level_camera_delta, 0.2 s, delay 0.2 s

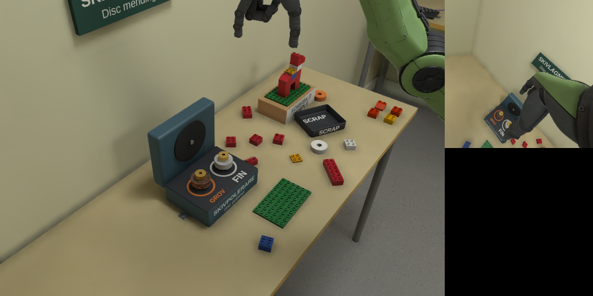R 76 306 664, -3 100 -2, -94 -2 34, 58, tips 15 -3 124, 15 96 125, 6 44 75, -10 40 66. Base. Camera 848, 0 65 76, 100 0 0

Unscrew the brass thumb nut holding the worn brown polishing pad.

R455564526491507513472t500519500i500483500m500500500r500500500 B500500500
